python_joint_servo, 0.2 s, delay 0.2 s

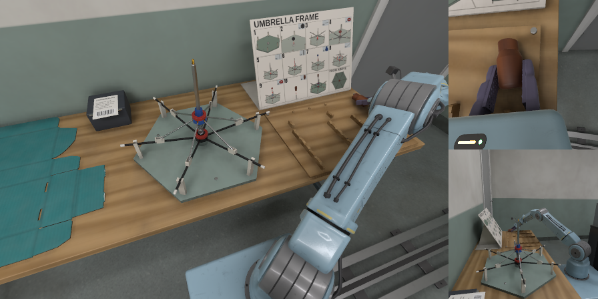R joints 58 56 -17 60 49 86 47, 489 -577 776, 80 15 -58, 18 -98 0, 31. Torso joints 282. Base. Camera 14 159 1267, 63 -22 -75, -33 -95 0
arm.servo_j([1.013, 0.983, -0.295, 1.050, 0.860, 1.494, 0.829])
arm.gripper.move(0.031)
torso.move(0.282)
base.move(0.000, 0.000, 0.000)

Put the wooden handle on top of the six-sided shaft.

arm.servo_j([0.973, 0.892, -0.279, 0.997, 0.511, 1.754, 0.728])
arm.gripper.move(0.000)
